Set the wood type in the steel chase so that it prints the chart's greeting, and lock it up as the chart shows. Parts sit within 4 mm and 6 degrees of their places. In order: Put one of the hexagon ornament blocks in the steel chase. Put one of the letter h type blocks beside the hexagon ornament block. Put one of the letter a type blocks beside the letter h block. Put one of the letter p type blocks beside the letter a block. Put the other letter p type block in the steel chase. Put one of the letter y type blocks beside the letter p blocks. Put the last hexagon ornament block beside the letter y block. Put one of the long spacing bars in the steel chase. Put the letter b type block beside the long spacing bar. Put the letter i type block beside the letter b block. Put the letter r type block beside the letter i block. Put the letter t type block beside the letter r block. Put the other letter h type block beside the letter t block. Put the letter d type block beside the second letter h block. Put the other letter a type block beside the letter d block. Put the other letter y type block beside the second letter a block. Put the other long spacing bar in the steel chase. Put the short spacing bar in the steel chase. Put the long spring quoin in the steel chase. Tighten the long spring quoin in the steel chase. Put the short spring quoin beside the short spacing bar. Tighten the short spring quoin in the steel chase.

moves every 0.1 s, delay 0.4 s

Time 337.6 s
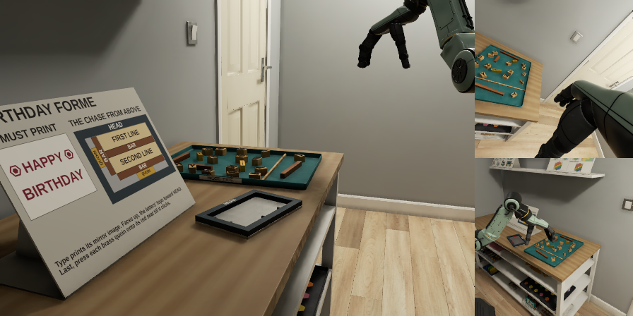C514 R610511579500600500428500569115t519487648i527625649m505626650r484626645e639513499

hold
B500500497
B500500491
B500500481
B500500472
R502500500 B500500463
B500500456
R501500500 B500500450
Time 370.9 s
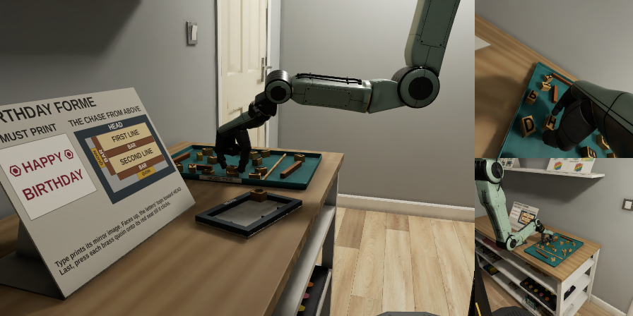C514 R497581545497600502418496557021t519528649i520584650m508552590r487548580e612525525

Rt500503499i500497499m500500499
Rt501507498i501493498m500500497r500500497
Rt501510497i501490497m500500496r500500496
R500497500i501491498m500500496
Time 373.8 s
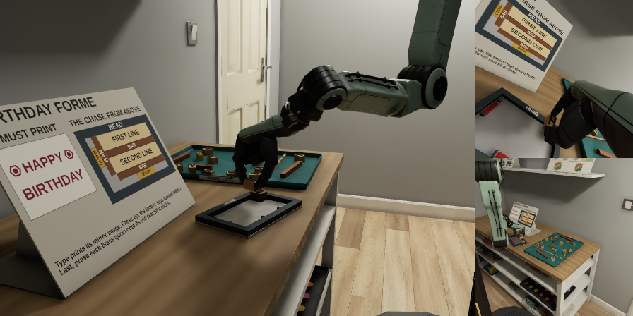C514 R509572482488599509421485560013t520535648i521580650m508554576r486552567e612524513

R501512500500500500500
R501508501
R501503503
R502501504
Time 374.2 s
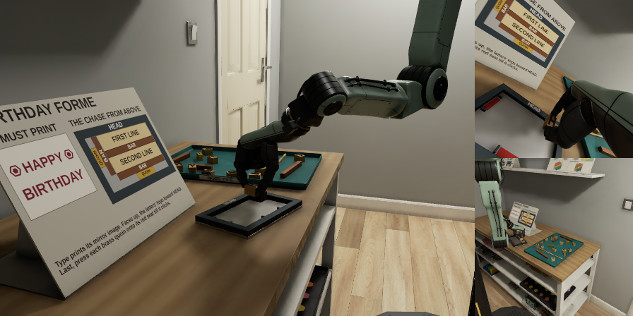C514 R510577482489599508422486561013t520535648i521580650m508554576r486552567e612524513

R502500503
hold
hold
Rt501507499i501493499
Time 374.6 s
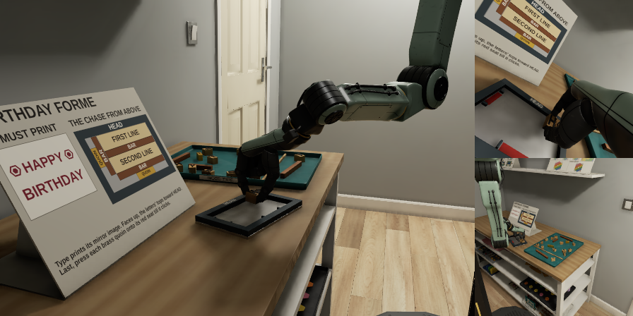C514 R510580483489599509422486561013t520535648i521580650m508554576r486552567e613524514

Rt500502500i500498500
Rt500499500i500501500
hold
Rt500499500i500501500
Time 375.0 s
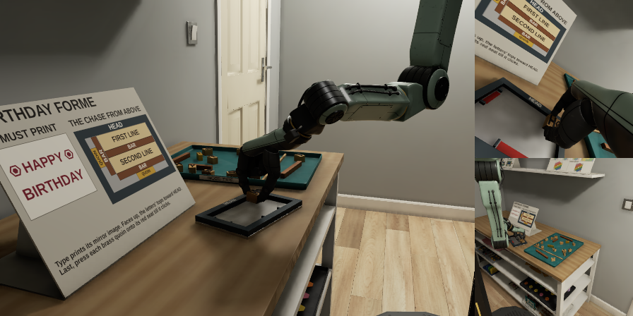C514 R511580483489599508422486560013t520535648i521580650m508554576r486552567e613524514

Ri500501500
Rt500499500i500501500
hold
hold
Rt500498500m500499506r500498505
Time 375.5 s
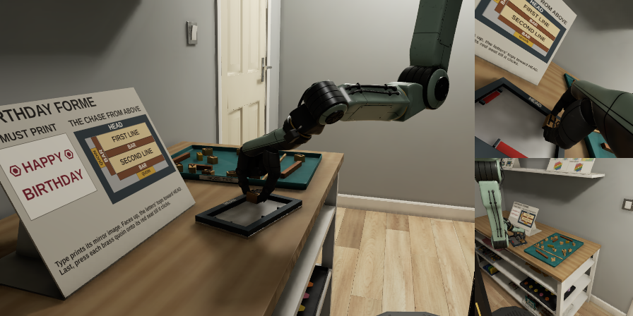C514 R511580483489599508422486561016t520533649i521581650m508554576r486552567e613524514

R500499500t500497500m500500507r500496508
R500494500i499500500m500500507r500497509
R501487501m500501505r500499507
R501480503500499500500m500500503r500500505
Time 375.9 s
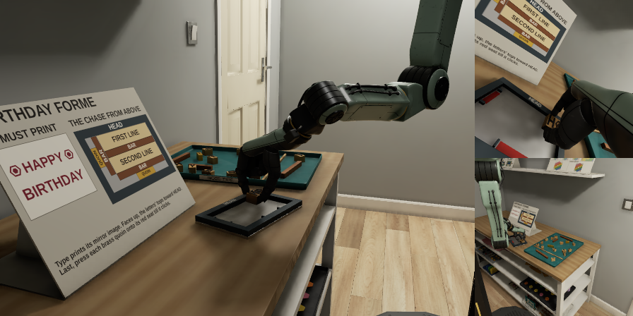C514 R511580483489599509422486561017t520533649i521582650m508554576r486552567e613524514

R500477508500497499500m500500503
R500483520499494499500
R501491533499490498500m500500502
R502496542499488498500m500500502
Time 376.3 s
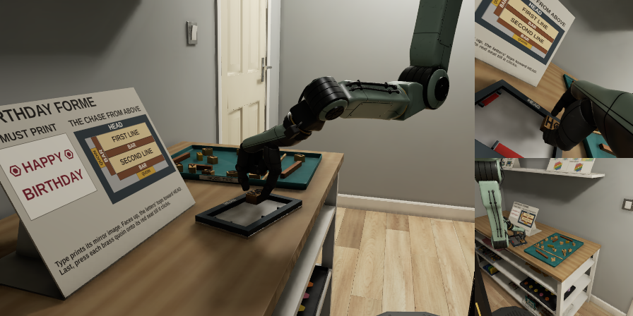C514 R511576484489599508421486560019t519530649i520583650m508554585r487548577e614524515

R501498546499487498500
R501500545499486498500m500499502
R501502543499486499500
R501503543500487499500
